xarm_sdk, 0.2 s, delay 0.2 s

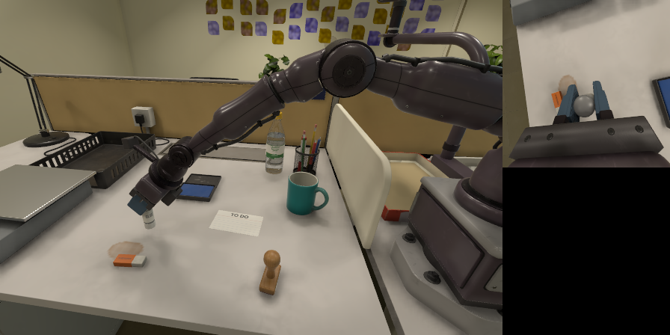R 671 -26 95, 67 -5 -74, -8 -100 0, 24. Camera 374 376 415, 11 -88 -46, -99 -13 1
arm.set_servo_cartesian([671.4, -26.1, 95.1, -179.6, -41.9, -4.8])
arm.set_gripper_position(217)

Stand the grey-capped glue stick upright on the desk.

arm.set_servo_cartesian([579.8, 28.0, 107.0, -179.9, -41.7, -11.1])
arm.set_gripper_position(137)
